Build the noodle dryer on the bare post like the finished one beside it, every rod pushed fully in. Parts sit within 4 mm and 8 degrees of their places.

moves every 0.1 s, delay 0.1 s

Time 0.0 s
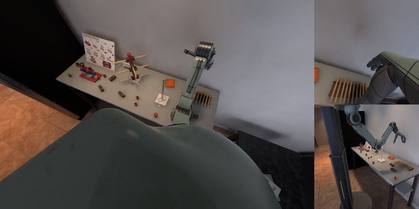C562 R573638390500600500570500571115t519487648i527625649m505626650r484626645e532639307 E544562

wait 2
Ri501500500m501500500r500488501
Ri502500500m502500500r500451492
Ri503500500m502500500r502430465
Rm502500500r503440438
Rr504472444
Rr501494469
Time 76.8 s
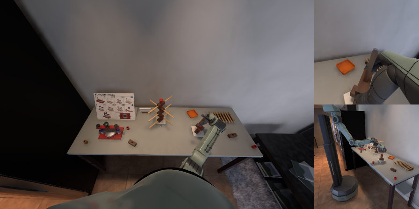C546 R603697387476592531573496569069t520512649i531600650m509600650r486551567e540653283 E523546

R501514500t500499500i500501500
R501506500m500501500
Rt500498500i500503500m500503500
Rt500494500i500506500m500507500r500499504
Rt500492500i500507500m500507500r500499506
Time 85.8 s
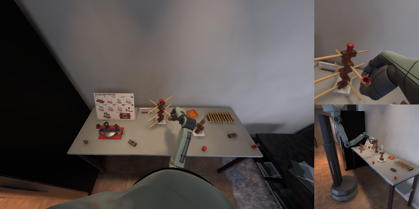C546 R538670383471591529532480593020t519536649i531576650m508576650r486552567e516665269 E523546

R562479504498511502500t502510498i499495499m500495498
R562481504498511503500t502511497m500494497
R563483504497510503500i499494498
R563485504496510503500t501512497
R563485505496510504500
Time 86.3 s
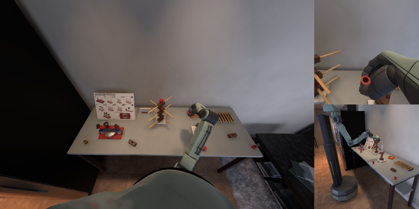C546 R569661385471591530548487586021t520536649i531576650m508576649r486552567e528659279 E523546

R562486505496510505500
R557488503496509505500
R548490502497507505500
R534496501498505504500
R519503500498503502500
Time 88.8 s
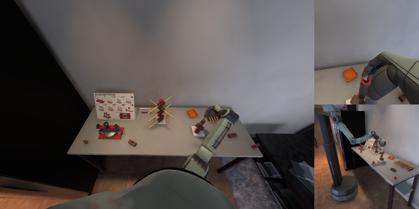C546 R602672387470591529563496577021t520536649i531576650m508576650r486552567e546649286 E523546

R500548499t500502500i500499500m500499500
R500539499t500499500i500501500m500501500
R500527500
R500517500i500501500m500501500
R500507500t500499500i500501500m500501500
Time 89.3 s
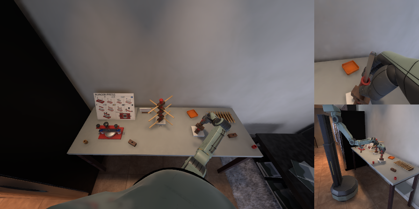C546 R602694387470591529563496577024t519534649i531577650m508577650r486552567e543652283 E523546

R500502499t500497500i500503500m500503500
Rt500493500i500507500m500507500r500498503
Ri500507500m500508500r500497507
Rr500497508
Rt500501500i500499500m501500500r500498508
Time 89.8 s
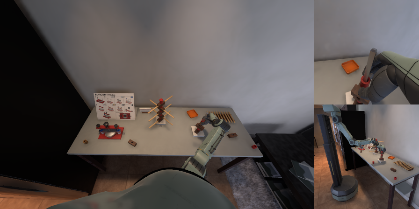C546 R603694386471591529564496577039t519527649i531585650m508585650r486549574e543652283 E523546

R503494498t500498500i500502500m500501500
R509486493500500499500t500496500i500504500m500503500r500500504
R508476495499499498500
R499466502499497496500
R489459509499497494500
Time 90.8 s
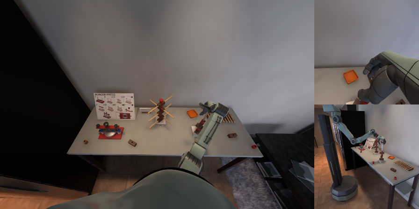C546 R591663392483595525559490580046t519524649i531588650m508588650r486548580e540650289 E523546

R441488504497502499500
R440502499496503501500
R441514494495503503500
R443522491495503503500
R445527488496503503500
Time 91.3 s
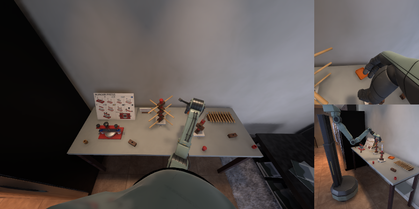C546 R559662392485597519564495577046t519524649i531588650m508588650r486548580e525655290 E523546

R447529486496503504500
R448530483495503503500
R450531481495503503500
R451532480496502503500
R451533479496502502500
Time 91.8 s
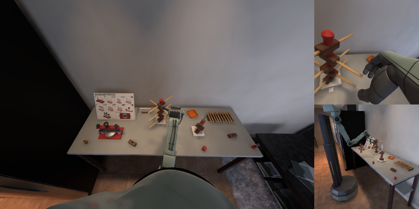C546 R530678383481597513568504573046t519524649i531588650m508588650r486548580e510663278 E523546

R452533477497501501500
R452531477498500501500
R451530478499499501500
R450530478499498500500
R449529479500497500500
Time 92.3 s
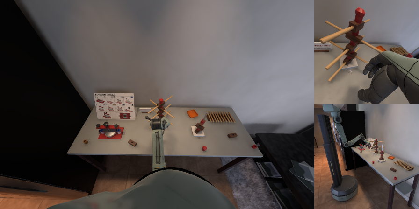C546 R503696371480598509569507572046t519524649i531588650m508588650r486548580e502667261 E523546

R449527479502495500500
R448526479503494500500
R448526479503493501500
R448525479504492502500
R448525478504491502500
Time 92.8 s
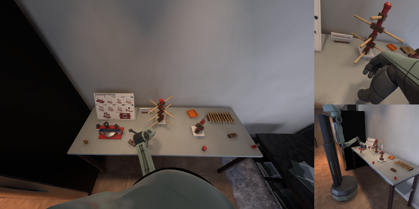C546 R474711359480597511561503579046t519524649i531588650m508588650r486548580e501669248 E523546

R453525479504491503500
R460525481503492503500
R471522488502494502500
R483519496501496502500
R492512501
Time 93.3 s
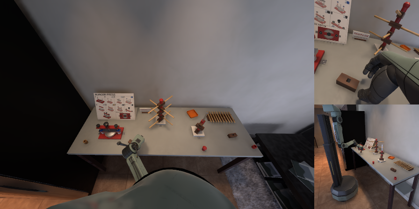C546 R452724350476596515550499587046t519524649i531588650m508588650r486548580e503669243 E523546

R498505502500500501500
hold
R501499500
hold
R498504502
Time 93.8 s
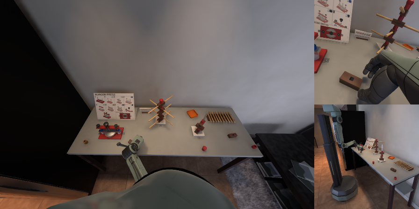C546 R451726351475596514550500587046t519524649i531588650m508588650r486548580e503669243 E523546

R495512506
R493517509
R492519508t500502500
R492517506t500506500i500496500m500496500
R494513504t500506500i500495500m500495500
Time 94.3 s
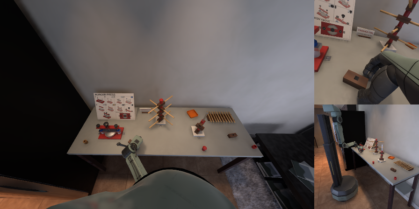C546 R448734354475596514550500587045t519524649i531588650m508588650r486548580e500669247 E523546

R496508502t500505500m500495500
Rt500505500i500495500m500495500
Rt500504500i500495500m500495500
Rt500504500i500495500m500495500
Rt500499500i500498500m500499500
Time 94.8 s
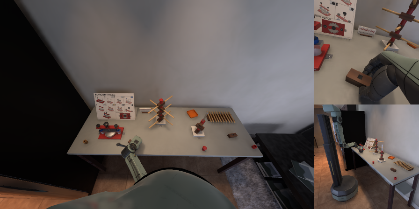C546 R446737355475596514550500587030t519532649i531581650m508581650r486548580e498669249 E523546

Rt501509498i499497499m500497499r500500499
Rt502517495i499494498m500493497r500500496
Rt502523493i499491497m500490496
Rr500500496
R504493500i499489497m499489496r500500497
R509483501500501500500r500500497
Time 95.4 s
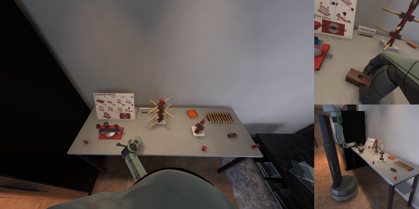C546 R446736355475596514550500587026t520534648i531580650m509580650r486548575e499669248 E523546

R521474505499504499500r500501497
R536469511498507499500r500501497
R547467516498509500500
R552467517498510500500r500501497
R553468516498509499500
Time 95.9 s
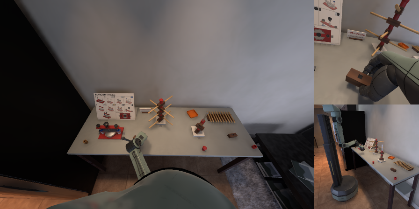C546 R461723359476596515557502582026t520534648i531580650m508580650r486549571e501669247 E523546

R553468516498509499500
R554468515498509500500r500501498
R554469515498509500500
R554468515499508500500
R554468516500507500500
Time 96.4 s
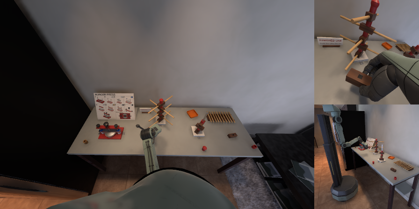C546 R491705367478596515570505571026t520534648i531580650m508580650r486551568e501669252 E523546

R554468516501507500500
R554468515501507500500
R554468514501506499500
R554468514502505499500
R555468512502504499500
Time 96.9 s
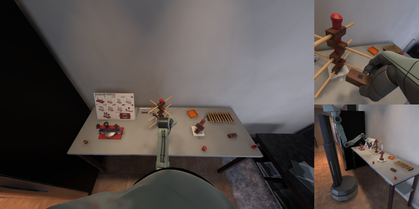C546 R521687375479596518578506562026t520534648i531580650m508580650r486551567e505667264 E523546

R555469510502504499500
R555470509502503498500
R556470507502503498500
R557470505502502498500
R557471503502501498500
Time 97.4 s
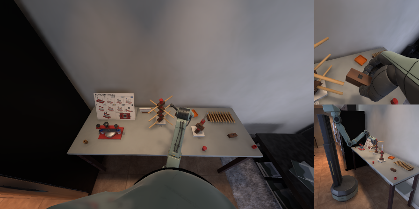C546 R552670381481596523582502557026t520534648i531580650m508580650r486551567e515662278 E523546

R557472502502500498500
R558474501501499498500
R559478502500496498500
R560482503500494498500
R555488504500493499500
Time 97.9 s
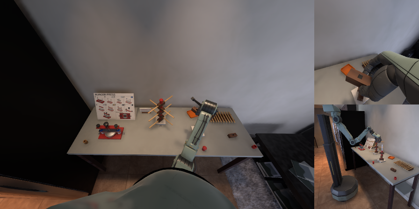C546 R584656382483596524581499559026t520534648i531580650m508580650r486551567e533653288 E523546

R546496504500492500500
R531503504500493501500
R517508503500496500500
R506508502
hold
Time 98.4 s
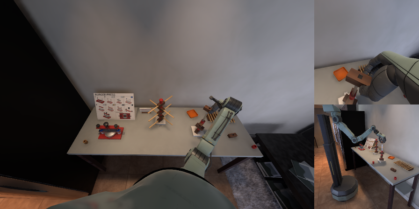C546 R606655383480596521572500569026t520534648i531580650m508580650r486551567e548644292 E523546

hold
hold
R500501500
R499506499501499500500t501520495r500501500
R498510498502499499500
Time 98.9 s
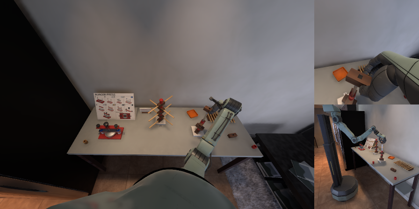C546 R606656384480596521572500569026t520534648i531580650m508580650r486551567e547645291 E523546

R499511498
R499512499
R500512500
R500511501
R500507500
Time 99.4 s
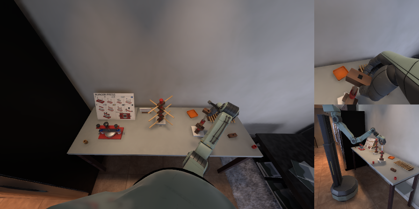C546 R606662383481595523572498569026t519534649i531579650m508580650r486552567e546647289 E523546

hold
hold
hold
R500511500
R500524500
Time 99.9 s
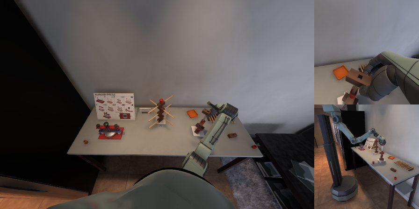C546 R606664383481595523572498569026t519534649i531579650m508580650r486552567e545648289 E523546

R500534500
R500539500t501515496i499492498m500492497
R499536500t500505499i500497500m500497499
R500528500t500499500i500501500m500501500
R500519499
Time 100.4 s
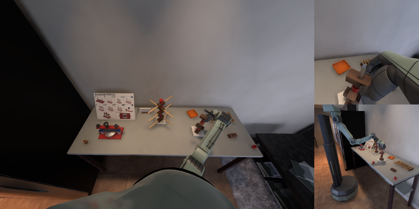C546 R606683383481596522572498569028t519533649i531580650m508580650r486552567e542651285 E523546

R499512499i500501500m500501500
R499505500t500499500i500501500m500501500
Rt500497500i500503500m500503500
R500500500t500492500i500507500m500506500r500498503
Rt500494500m500505500r500497507
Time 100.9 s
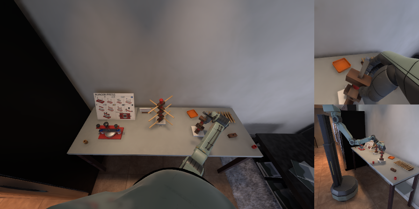C546 R605687383481596523572498569036t519529649i531585650m508584650r486552568e541652284 E523546

Ri500503500m500502500r500497508
R501499499i500499500r500498508
R506493494
R511486487r500500504
R512481483503500497500
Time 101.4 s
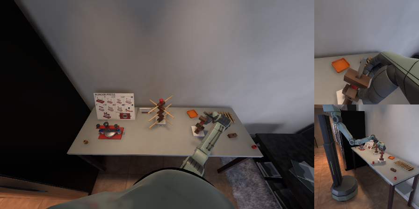C546 R607685381481596523572498569042t519525649i531587650m508587650r486548578e541652283 E523546

R507481480505500495500
R494488474504500494500
R483497468502499492500
R474505461498498492500
R468510456495497494500
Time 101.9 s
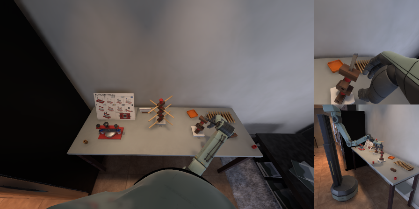C546 R605679367492596528571485569042t519525649i531587650m508587650r486548580e535659273 E523546

R466514453494497496500
R465515453493497497500
R464515454492497497500
R464516454491497498500
R463515453490497499500
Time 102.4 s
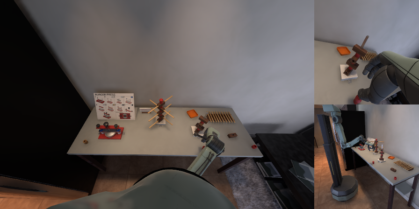C546 R587686341499599517566488574042t519525649i531587650m508586650r486548580e515668254 E523546

R464513454491497500500
R467511458492497500500
R471508463492498500500
R478504472494499501500
R486502481496499501500
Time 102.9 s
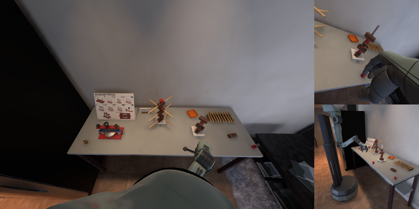C546 R569691318500600502563498578042t519525649i531587650m508586650r486548580e497669238 E523546

R494501490
hold
R500501500
hold
hold
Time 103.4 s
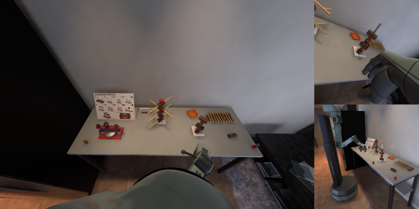C546 R567692314500600500562500578042t519525649i531587650m508586650r486548580e493668234 E523546

hold
B500500499
B500500494
B500500487
B500500480
B500500474
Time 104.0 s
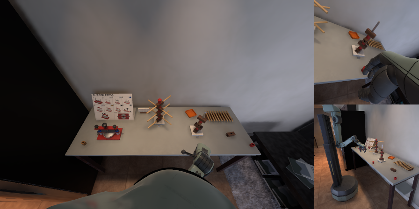C546 R567692314500600500562500578042t519525649i531587650m508586650r486548580e494668234 E523546

B500500468
B500500463
R501500500 B500500458
B500500452
B500500448
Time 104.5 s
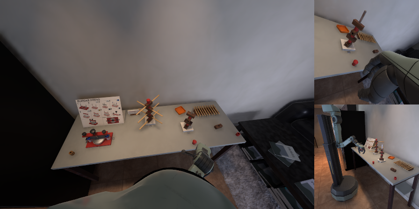C546 R567692314500600500562500578042t519525649i531587650m508586650r486548580e494668235 E523546

R500500499 B500500444
B500500440
B500500437
B500500435
B500500434
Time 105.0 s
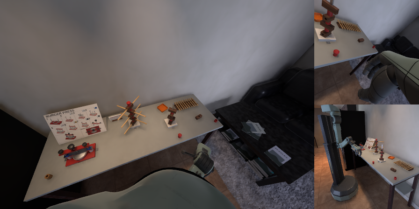C546 R567692314500600500562500578042t519525649i531587650m508586650r486548580e494668235 E523546

B500500433
B500500432
B500500432
B500500433
B500500435
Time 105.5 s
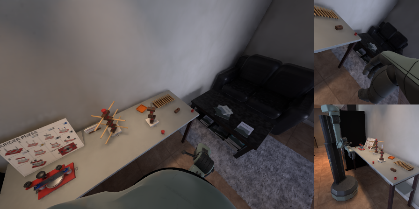C546 R567692314499600500562500578042t519525649i531587650m508586650r486548580e494668235 E523546

B500500437
B500500440
B500500442
B500500446
B500500451
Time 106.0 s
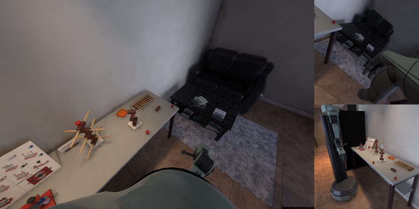C546 R567692314499600500562500578042t519525649i531587650m508586650r486548580e493668235 E523546

B500500456
B500500461
B500500467
B500500473
B500500479
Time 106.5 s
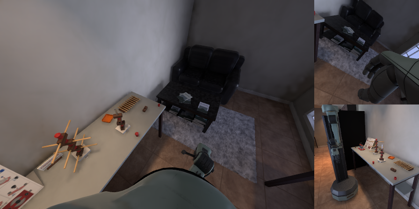C546 R567692314499600500562500578042t519525649i531587650m508586650r486548580e494668235 E523546

R499500501 B500500485
B500500491
B501500497
B504500500
B509500501
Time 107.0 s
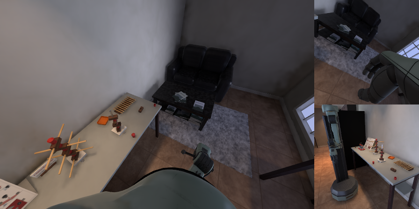C546 R567692315500600500562500578042t519525649i531587650m508586650r486548580e494668235 E523546

B515500501
B520500500
B525500500
B530500500
B535500500
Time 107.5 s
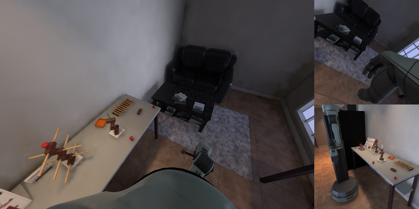C546 R567692315500600500562500578042t519525649i531587650m508586650r486548580e494668235 E523546

B540500500
B544500500
B547500500
B551500500
B554500500
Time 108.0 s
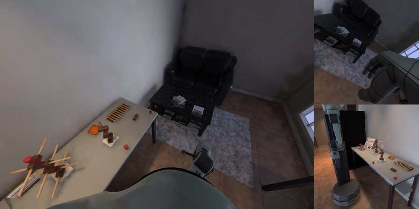C546 R567692314500600500562500578042t519525649i531587650m508586650r486548580e492668232 E523546

B557500500
B560500500
B562500500
B563500500
B564500500
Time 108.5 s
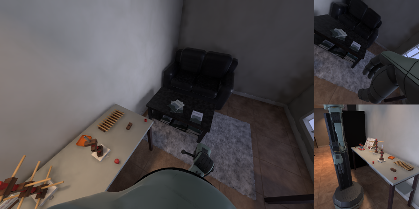C546 R567692314500600500562500578042t519525649i531587650m508586650r486548580e494668234 E523546

B565500500
B565500500
B565500500
B565500500
B563500500
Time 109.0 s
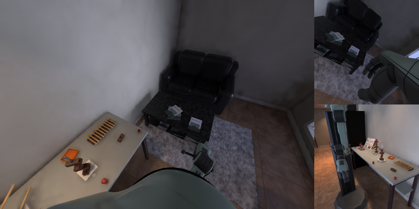C546 R567692314500600500562500578042t519525649i531587650m508586650r486548580e492668231 E523546

B561500500
B559500500
B556500501
B554500501
B551500500
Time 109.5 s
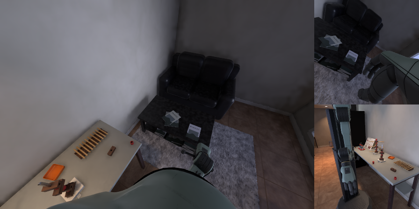C546 R567692314500600500562500578042t519525649i531587650m508586650r486548580e494668234 E523546

B547500500
B543500500
B539500500
B534500500
B529500500
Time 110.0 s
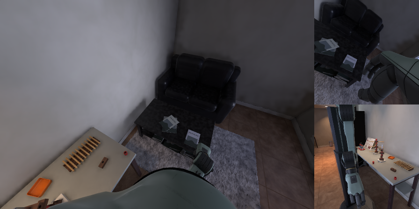C546 R567692314500600500562500578042t519525649i531587650m508586650r486548580e493668234 E523546

B524500500
B519500500
B514500500
B509500500
hold
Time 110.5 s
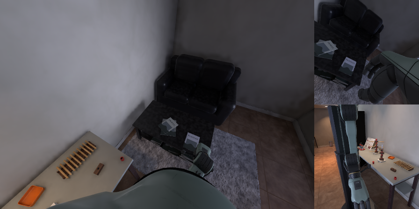C546 R567692314500600500562500578042t519525649i531587650m508586650r486548580e493668234 E523546

B500500502
B500500507
B500500513
B500500518
B500500523
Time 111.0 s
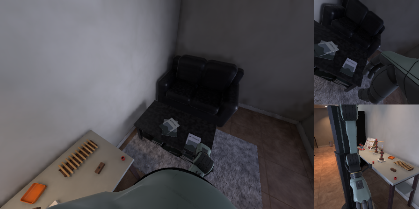C546 R567692315500600500562500578042t519525649i531587650m508586650r486548580e494668235 E523546

B500500527
R499499500 B500500532
B500500536
B500500541
B500500545
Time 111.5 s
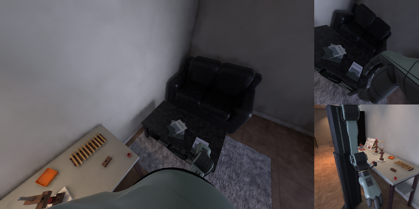C546 R567692315500600500562500578042t519525649i531587650m508586650r486548580e494668235 E523546

B500500548
B500500551
B500500555
B500500559
B500500561
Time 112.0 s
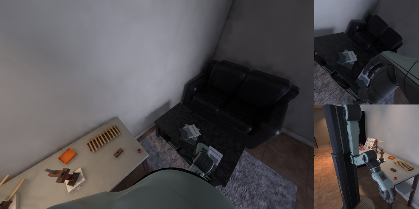C546 R566692315500600500562500578042t519525649i531587650m508586650r486548580e494668235 E523546

B500500563
B500500565
R499500500 B500500567
B500500568
B500500569
